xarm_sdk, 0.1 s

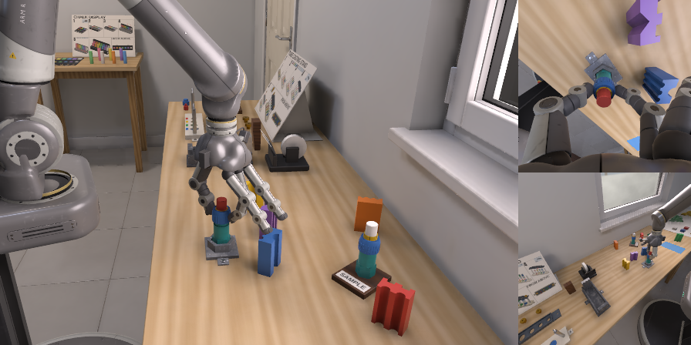R 401 -143 99, 0 0 -100, 57 -82 0, 34, tips 0 -31 175, 30 126 156, 0 27 177, -30 125 156. Base. Camera 125 -912 557, 39 82 -41, 91 -42 2
arm.set_servo_cartesian([401.4, -143.0, 99.1, -179.7, 0.1, 34.8])
arm.set_gripper_position(192)
arm.move_thumb(0.0, -31.0, 175.2)
arm.move_index(30.3, 125.6, 156.1)
arm.move_middle(0.0, 26.7, 177.5)
arm.move_ring(-30.3, 124.7, 156.4)
base.move(0.0, 0.0, 0.0)

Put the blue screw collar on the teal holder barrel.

arm.set_servo_cartesian([402.6, -143.7, 96.0, -179.7, 0.1, 10.8])
arm.set_gripper_position(111)
arm.move_thumb(0.0, -11.9, 169.5)
arm.move_index(30.3, 125.6, 156.3)
arm.move_middle(0.0, -2.1, 166.7)
arm.move_ring(-30.3, 124.8, 156.3)
base.move(0.1, 0.0, 0.0)
